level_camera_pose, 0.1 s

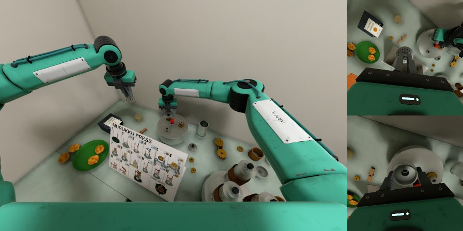R -34 568 538, 0 100 -1, 100 0 -2, 64. L -217 342 456, 0 98 18, 100 0 -2, 11. Base. Head 0 47. Camera 721, 0 73 68, 100 0 0
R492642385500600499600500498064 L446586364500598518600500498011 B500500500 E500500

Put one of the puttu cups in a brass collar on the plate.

R492643384500600499600500498054 L446585364500598518600500498000
